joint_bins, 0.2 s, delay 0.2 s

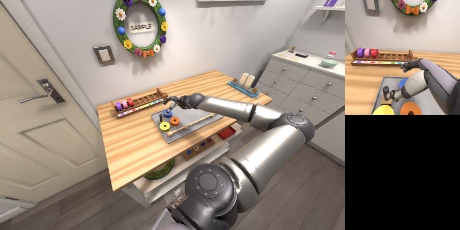R joints 67 117 104 121 -96 -23 71, 429 -400 96, 50 50 -71, 73 -69 3, 67, tips 13 -1 105, 20 79 105, 5 79 105, -8 34 55. Torso joints 692. Base. Head -50 45. Camera 101 -65 516, 45 -54 -71, -77 -64 0

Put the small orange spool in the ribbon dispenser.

133 130 112 129 109 134 139 213 128 128 128 128 128 128 128 128 128 128 128 128 128 128 128 128 128 128
